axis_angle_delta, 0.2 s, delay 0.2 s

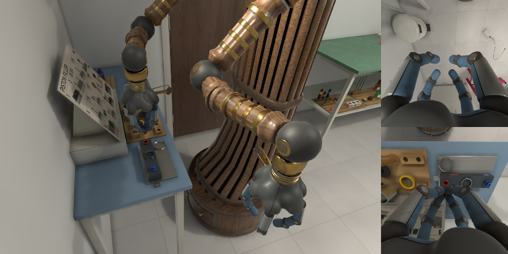R 561 25 926, -1 -1 -100, 83 56 -1, 7, tips 0 -13 178, 13 -1 179, 1 14 179, -14 0 178. L 416 546 924, -2 -2 -100, -86 -50 2, 40, tips 0 30 179, 30 0 179, 0 -30 179, -30 0 179. Base. Camera 775 732 1514, -40 -66 -63, -86 50 2

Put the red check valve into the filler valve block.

right position: 0.3 0.2 -0.6; rotation: 0.65 -0.76 -0.01 0.6; gripper: 0.0; thumb: 0.0 1.9 -1.2; index: -2.9 0.0 -2.0; middle: -0.1 -2.9 -2.0; ring: 2.9 0.0 -1.9
left position: 0.0 0.0 0.0; gripper: 4.0; thumb: 0.0 0.0 0.0; index: 0.0 0.0 0.0; middle: 0.0 0.0 0.0; ring: 0.0 0.0 0.0
base: 0.0 0.0 0.0
